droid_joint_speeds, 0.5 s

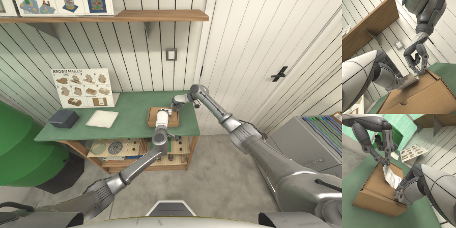R joints 47 20 -31 70 80 -64 -52, 720 -27 86, 5 26 -96, 18 95 26, 0, tips 18 45 132, 18 58 134, 7 48 70, -11 45 62. L joints 15 12 -46 91 -66 -49 85, 647 35 120, 76 0 -64, -64 1 -76, 0, tips 17 -43 133, 18 -54 135, 7 -49 68, -11 -47 60. Torso joints 859. Base. Head 0 48. Camera 134 -1 696, 67 0 -74, 0 -100 0

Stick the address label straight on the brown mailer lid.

[0.01, -0.01, 0.00, -0.04, 0.01, 0.01, -0.03, 1.00, -0.002, -0.011, 0.002, -0.002, 0.009, 0.004, 0.000, 0.002, -0.004, 0.000, 0.003, -0.004, 0.06, -0.02, 0.03, 0.01, 0.08, 0.00, -0.08, 1.00, 0.000, 0.000, 0.000, 0.000, 0.000, 0.000, 0.000, 0.000, 0.000, 0.000, 0.000, 0.000, 0.000, 0.000, 0.000, 0.000, 0.00, 0.00]
